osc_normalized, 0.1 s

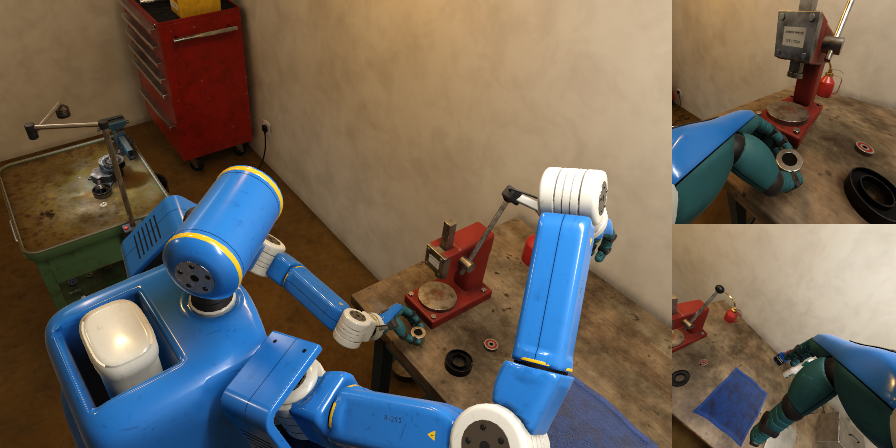R 518 -354 625, 0 0 -100, 100 0 0, 96, tips 15 -12 123, 21 106 124, 4 106 125. L 552 -29 109, 55 -53 -65, -70 -72 -1, 31, tips 15 -22 124, 22 -68 126, 4 -69 125. Base. Camera -166 -658 1254, 45 62 -64, 81 -58 1

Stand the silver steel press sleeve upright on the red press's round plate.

[0.000, 0.000, 0.000, 0.000, 0.000, 0.000, -1.00, 0.000, 0.000, 0.000, 0.000, 0.000, 0.000, 0.000, 0.000, 0.000, -0.009, 0.032, 0.091, 0.003, 0.006, 0.013, 0.66, 0.000, 0.000, 0.000, 0.000, 0.000, 0.000, 0.000, 0.000, 0.000, 0.000, 0.000, 0.000]
